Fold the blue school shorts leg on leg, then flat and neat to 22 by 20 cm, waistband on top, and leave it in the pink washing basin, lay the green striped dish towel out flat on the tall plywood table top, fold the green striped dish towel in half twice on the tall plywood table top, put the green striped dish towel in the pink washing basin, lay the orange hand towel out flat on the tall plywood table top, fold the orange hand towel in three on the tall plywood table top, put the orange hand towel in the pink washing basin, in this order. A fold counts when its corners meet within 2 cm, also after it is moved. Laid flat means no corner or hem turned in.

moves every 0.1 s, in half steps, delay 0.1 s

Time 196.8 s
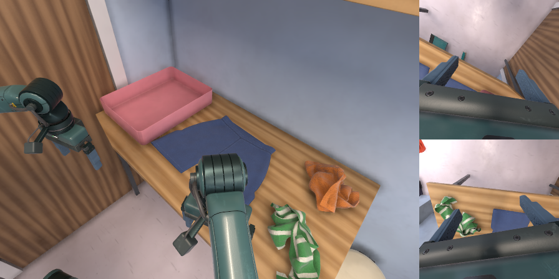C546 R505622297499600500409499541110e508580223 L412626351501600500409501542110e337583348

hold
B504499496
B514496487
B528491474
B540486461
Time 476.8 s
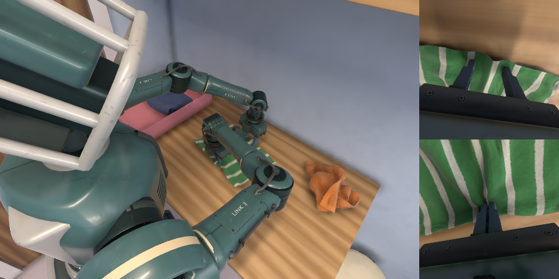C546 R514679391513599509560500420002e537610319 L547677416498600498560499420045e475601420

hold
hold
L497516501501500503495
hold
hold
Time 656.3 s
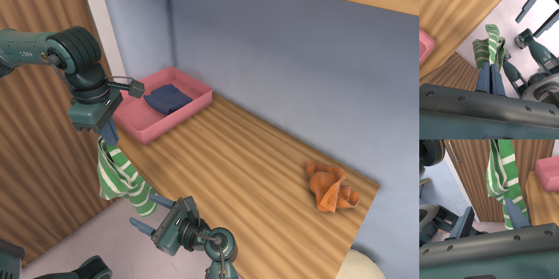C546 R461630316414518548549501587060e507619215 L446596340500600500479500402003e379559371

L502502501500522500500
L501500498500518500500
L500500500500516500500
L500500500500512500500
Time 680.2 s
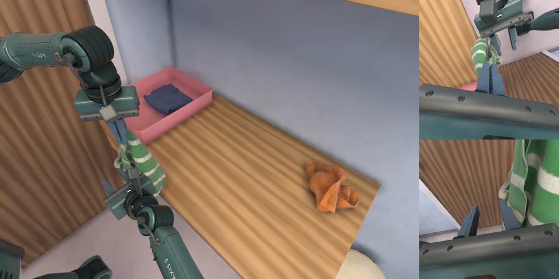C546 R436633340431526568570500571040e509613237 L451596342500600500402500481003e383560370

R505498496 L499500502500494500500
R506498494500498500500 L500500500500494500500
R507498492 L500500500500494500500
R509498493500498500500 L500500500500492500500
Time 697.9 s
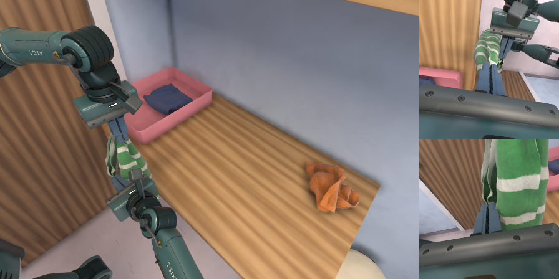C546 R438633339432527568571500571002e510613235 L451596342500600500425500434003e382557369

hold
hold
hold
hold
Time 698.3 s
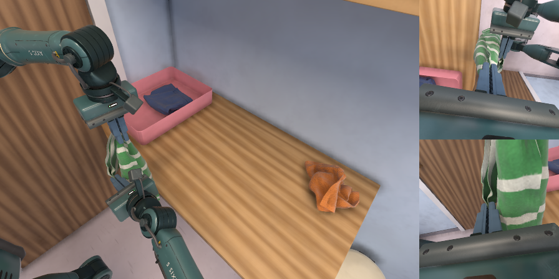C546 R438633339432527568571500571002e510613235 L451596342500600500425500434003e382557369

hold
hold
hold
hold
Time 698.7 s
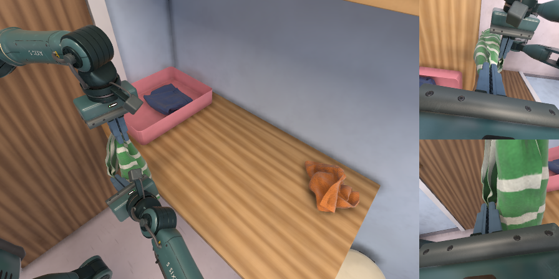C546 R438633339432527568571500571002e510613235 L451596342500600500425500434003e382557369

hold
hold
hold
R501500498 L500500500500496500500
R502500497 L500500500500492500500
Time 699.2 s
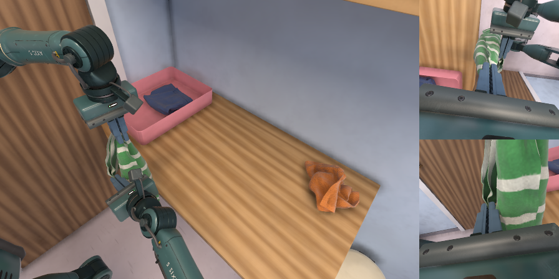C546 R438633339432527568571500571002e510613235 L451596342500600500425500434003e382557369

R501500494 L500500500500486500500
R502500492 L500500500500484500500
R503500490 L498500499500480500500
R504500489499500497500 L498500499500476500500
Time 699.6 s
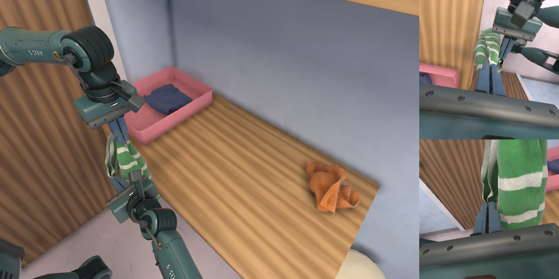C546 R438633338432527568571500571002e510613234 L451596342500600500432500427003e381556368

R504500489 L500500500500472500500
R505500487498500499500 L500502500500468500500
R507500485 L498502499500466500500
R509498485498500499500 L498502499500462500500
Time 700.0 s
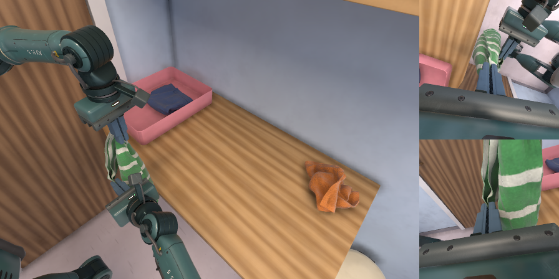C546 R439633335432529568571500571002e510612231 L450596342500600500449500414003e381555368

R509498485 L498500499500460500500
R509498485 L500502500500460500500
R509500485499500497500 L499502497500462500500
R511498486 L498502499500462500500
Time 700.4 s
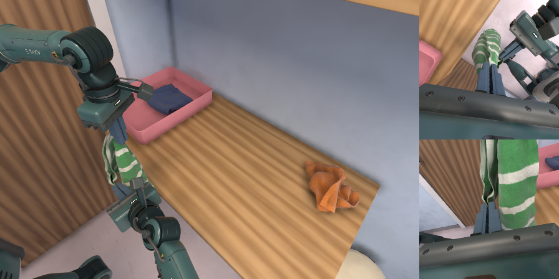C546 R441633332432529567571500571002e511611227 L450597342500600500476500403003e380554368

R512498484 L498500499500462500500e495486492
R512498484498498499500 L498502499500460500500
R514498485 L499502497502460501500
R514498488497500498500 L498502499502460501500
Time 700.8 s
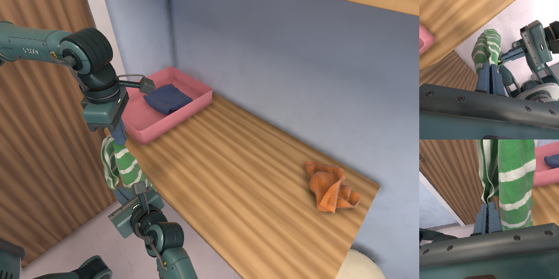C546 R444632328432531567570500571002e511611223 L450597341500600500505500400003e379551366

R514498488496500495500 L500502500500462500500
R515496486496500495500 L498502499501462498500
R517496487496500495500 L498502499500460500500
R518496485496500495500 L498502499500460500500
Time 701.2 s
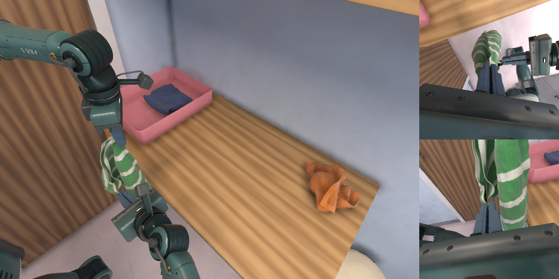C546 R447632326433535566570500571002e511608219 L450597341500600500532500405003e379550366

R517494487496500495500 L497502501500460500500
R518494485496500495500 L497504501500462500500
R520494486496500495500 L497504501500462500500
R517494487495500497500 L498502499500464500500
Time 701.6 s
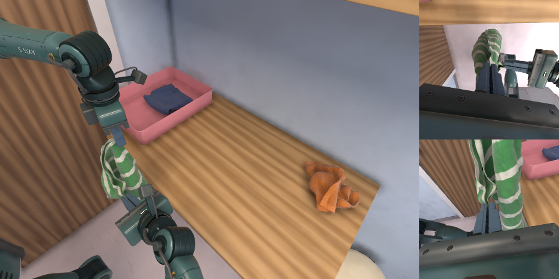C546 R451630323435539565570499571002e511606216 L449598341500600500558500419003e378549365

R511496493497500498500 L498500499500476500500e494488494
hold
hold
hold
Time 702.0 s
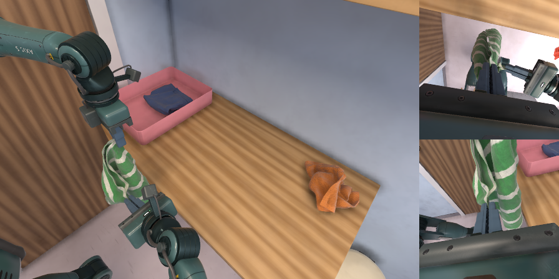C546 R453630321435541564570500571002e511605215 L449598341500600500569500428003e377547364

hold
hold
hold
hold
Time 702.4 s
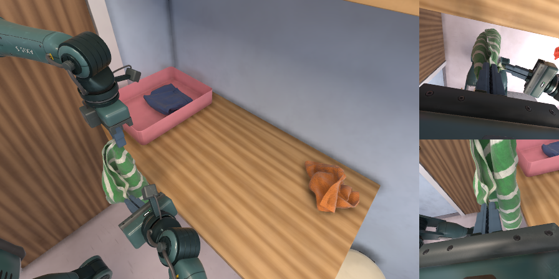C546 R453630321435541564570500571002e511605215 L449598341500600500569500428003e377547364

R508496495499500497500 L497502501500484500500
R516494489496500495500 L497504501500466500500
R520492486496500495500 L497504501500460500500
R519492488496500495500 L498502499500460500500
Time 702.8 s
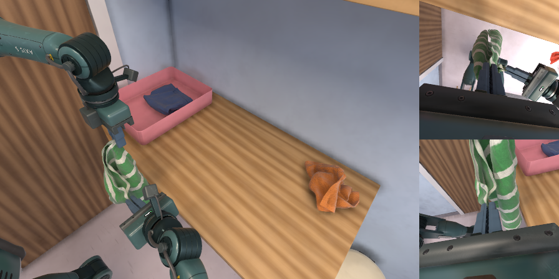C546 R455629320436543563570500571002e511603213 L449599341500600500579500439003e377546364

R518490490496500495500 L497502498500460500500
R518490490494502494500 L496504500500462500500
R518492490494502494500 L497504501499462497500
R518490490495500492500e501478491 L497504501499460497500
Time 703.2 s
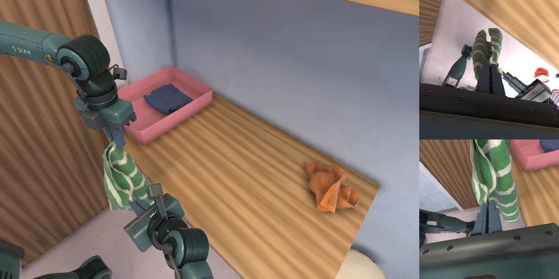C546 R459627317438548562571499571002e511600210 L448600341500600500593500464003e375545363

R519490492496500491500 L496502500498460496500
R519488492496500491500 L496504500498462496500
R519488492496500491500 L497504501498462496500
R519486492496500491500 L497504501498462496500
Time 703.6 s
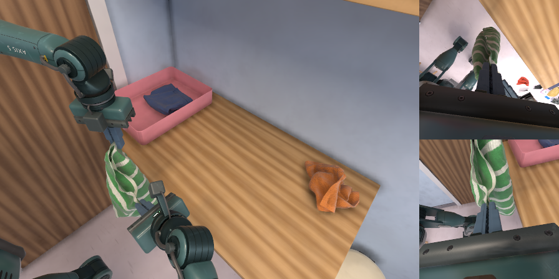C546 R462624316441553560570497571002e511596209 L447601341503600499600497492003e373543363

R519484492496500491500 L496504502498460496500e486486492
R517482494495502490500 L495506501498460496500
R519480495495502490500 L496504500498462496500
R519478495496500491500 L495504501499462497500
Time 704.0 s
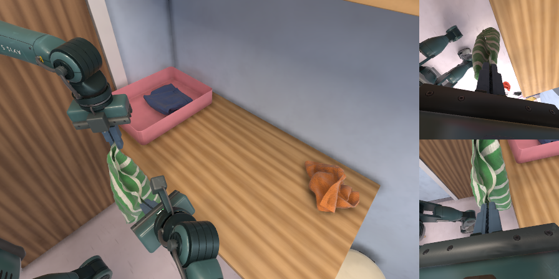C546 R466621314445560559571495571002e511593208 L446602341506600498598494521003e370541361

R518478497496500491500 L493506503499460497500
R516476496496500491500 L493506503498462496500
R514472497494502487500 L491508504497464493500
R513470498493502484500 L491508504498468492500
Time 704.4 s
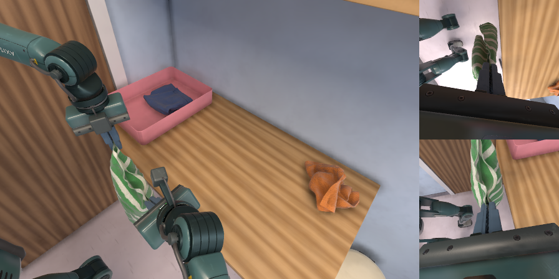C546 R470616313450565557570492571002e511590209 L445603342509600499588492547003e367539361

R512468500493502484500 L491508504500472493500
R510468499494502487500 L491508507501476494500
R510470499496502488500 L491508507501480494500
R508474498497500489500 L492506505500482496500
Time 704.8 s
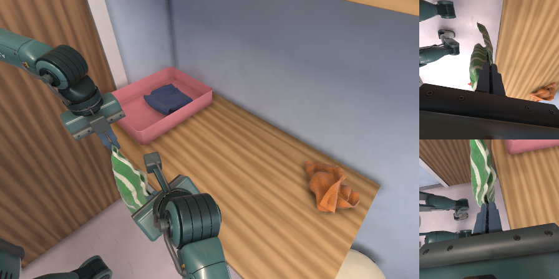C546 R472609313458573554570488570002e512585212 L443605343515599501576488564003e363538360

R505480499496500491500 L493504503500486496500
R504486500 L496504502499490497500
R502492501499502497500
L499500502500498500500
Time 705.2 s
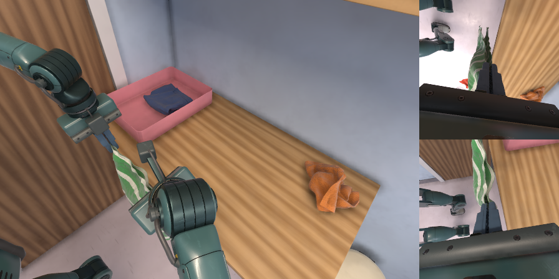C546 R474605313462576553570486571002e512583213 L442606344517599502570486570003e361537360

L500500500
hold
hold
hold
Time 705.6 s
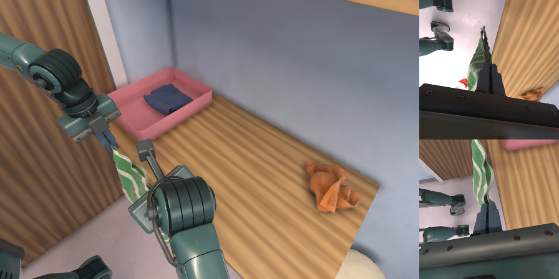C546 R474605313462576553570486570002e512582213 L442606344517599503569486571003e361537360

hold
hold
hold
hold
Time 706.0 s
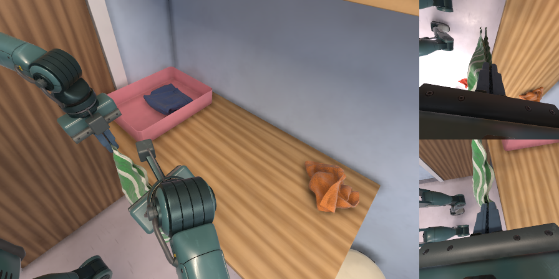C546 R474605313462576553570486570002e512582213 L442606344517599503569486571003e361537360

hold
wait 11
R500502500
R500508500e498502499 L500508500e499504497
R500518500e498514499 L500520500e499516497
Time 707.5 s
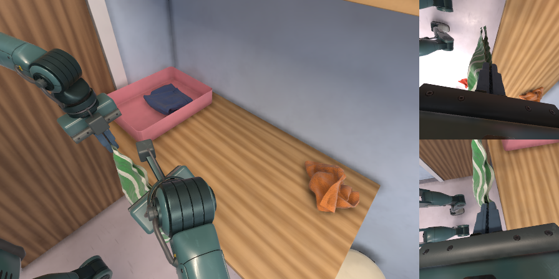C546 R474606313462576553570486570002e512583213 L442606344517599503569486571003e361537360

R500530500e500530500 L500532500e498532499
R500542500e500542500 L500542500e497542501
R500554500e500548500 L500552500e499546502
R500556500e501548498 L500556500e501546503
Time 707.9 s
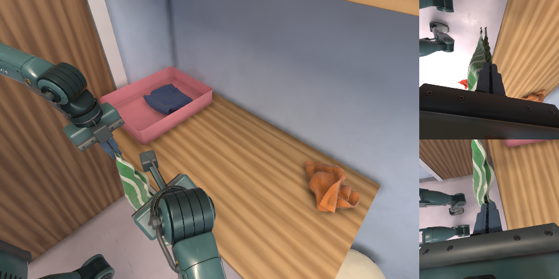C546 R473615313462576553570486570002e512591213 L442615344517599503569486571003e361546360

R500548500e500544500 L500548500e501544503
R500540500e500540500 L500540500e498540499
R500538500e499540502 L500538500e498540499
R500540500e500542500 L500540500e498542499
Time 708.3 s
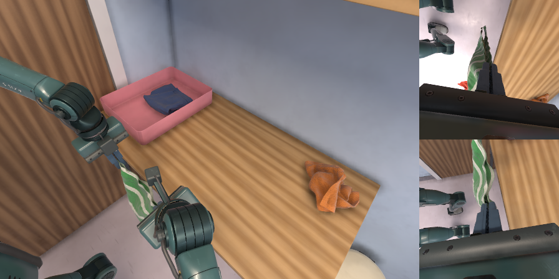C546 R473624313462576553570486570002e512600213 L442625344517599503569486571003e361555360

R500544500e500544500 L500544500e499544502
R500544500e500544500 L500542500e497542501
R500542500e500542500 L500542500e498542499
R501542498e500544500 L500542500e498544499
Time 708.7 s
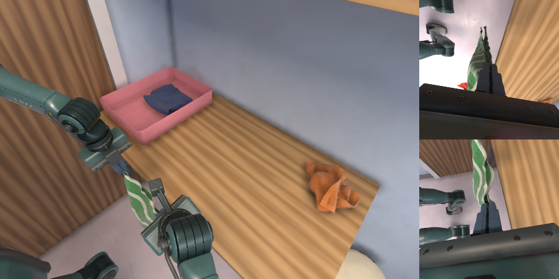C546 R473633313462576553570486570002e512609213 L442634344517599503569486571003e361564360

R500544500e500544500 L500544500e500546500
R500540500e499544502 L500540500e497544501
R500532500e501538503 L500532500e497540498
R500520500e501526503 L500518500e497528498
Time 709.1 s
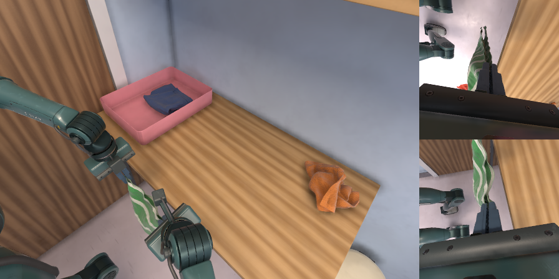C546 R474642313462576553570486570002e512618213 L442642344517599503569486571003e361573360

R500506500
hold
L500502500
hold
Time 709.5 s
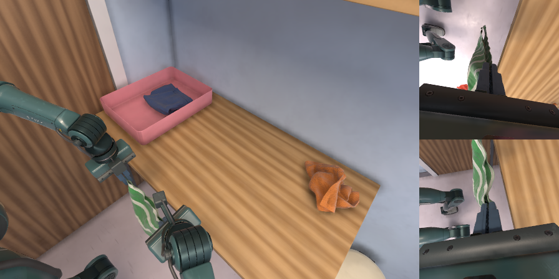C546 R474642313462576553570486570002e512619213 L442643344517599503569486571003e361574360

L500502500
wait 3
B501500500
B509500500
B522500500
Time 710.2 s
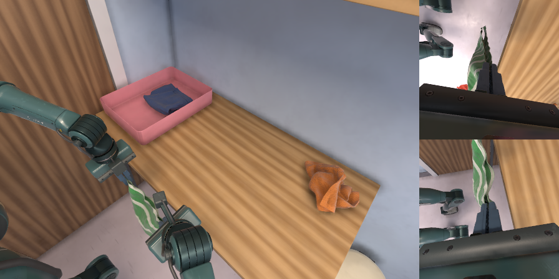C546 R474642313462576553570486570002e512619214 L443643344517598503569486571003e362575361

B532500500
B533500500
B521500500
hold
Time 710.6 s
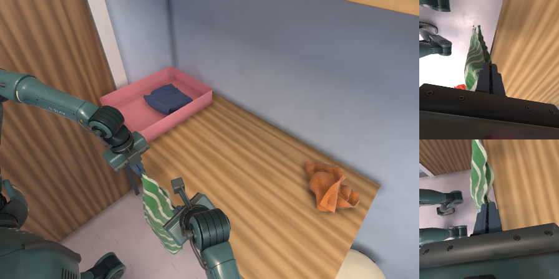C546 R483643323462576553570486570002e521619222 L452644354517599502569487571003e370575369

hold
hold
hold
hold
